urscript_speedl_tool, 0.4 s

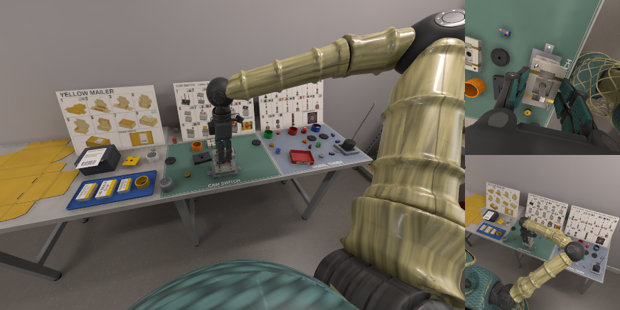R -37 402 474, 0 100 -1, 23 -1 -97, 56. Base. Camera 517, 0 66 75, 100 0 0

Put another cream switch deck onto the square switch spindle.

speedl(in_tool([0.001, 0.000, 0.070, 0.00, 0.00, 0.00]), a=5)
rq_move(154)
set_base([0.000, 0.000, 0.000])
